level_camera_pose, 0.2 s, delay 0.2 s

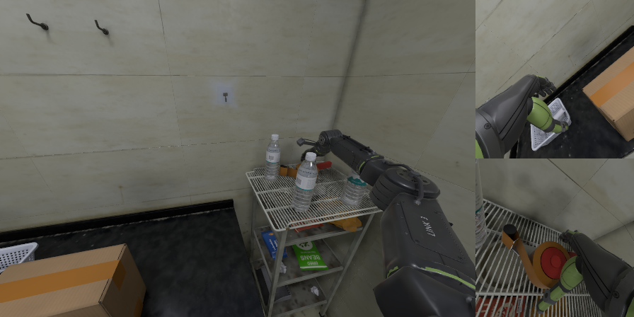R 345 386 689, -2 100 2, 9 -2 100, 96, tips 15 -31 112, 21 124 112, 4 125 113, -13 125 109, -29 120 89. L -665 311 142, -1 96 27, 5 27 -96, 75, tips 15 -2 124, 21 -92 125, 4 -91 126, -12 -92 121, -27 -91 108. Base. Head -28 26. Camera 1469, 0 43 90, 100 0 0
R586597422498600502509498600096t500500500i500500500m500500500r500500500l500500500 L334578285499596527505527404075t500500500i500500500m500500500r500500500l500500500 B500500500 E500500

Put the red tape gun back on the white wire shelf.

R586584422498600502509498600096t500500501 Li500499501l500498499
